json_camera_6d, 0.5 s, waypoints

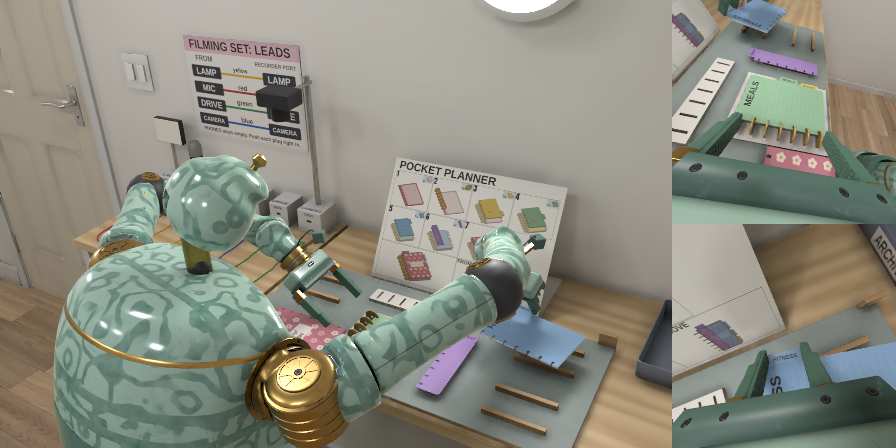R 393 166 1434, 41 56 72, 72 28 -63, 43. L 10 173 1452, 70 70 -10, -54 44 -72, 110. Base. Camera 1739, -7 -88 -48
{"right": {"position": [0.393, 0.166, 1.434], "rotation": [0.556, -0.779, 0.291, 0.722, 0.279, -0.633], "gripper": 0.043}, "left": {"position": [0.010, 0.173, 1.452], "rotation": [0.464, -0.559, -0.687, -0.540, 0.436, -0.719], "gripper": 0.110}, "base": [0.000, 0.000, 0.000]}

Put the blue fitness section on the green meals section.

{"right": {"position": [0.318, 0.169, 1.437], "rotation": [0.793, -0.604, -0.082, 0.249, 0.444, -0.860], "gripper": 0.033}, "left": {"position": [0.010, 0.173, 1.452], "rotation": [0.465, -0.557, -0.688, -0.540, 0.437, -0.719], "gripper": 0.110}, "base": [0.000, 0.000, 0.000]}
